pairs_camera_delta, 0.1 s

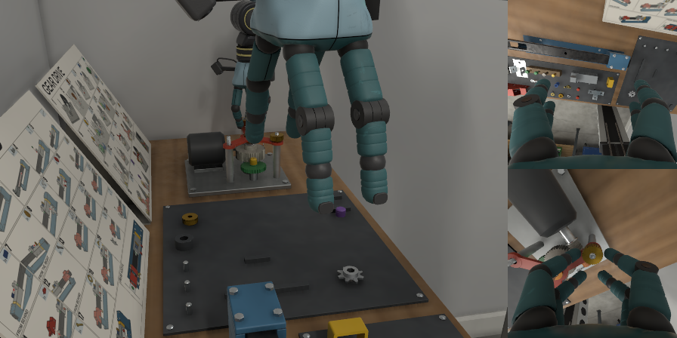R -5 -110 1100, 2 92 39, 35 -37 86, 31, tips 19 -23 131, 19 24 131, -19 16 130, -19 -17 130. L 38 -13 362, 2 92 39, -31 -37 88, 112, tips 19 66 131, 19 -66 131, -19 -66 131, -19 66 131. Base. Camera 1286, -2 -92 -39

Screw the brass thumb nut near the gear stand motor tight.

R: position x=+1 y=-4 z=+11 rotation rx=-0.8 ry=-33.5 rz=-13.9 grip=-1 thumb thumb_x=+0 thumb_y=-1 thumb_z=+0 index index_x=+0 index_y=-1 index_z=+0 middle middle_x=+0 middle_y=+6 middle_z=+1 ring ring_x=+0 ring_y=-5 ring_z=+1 | L: position x=+0 y=+0 z=+0 | base forward=+0 left=+0 turn_left=+0.0
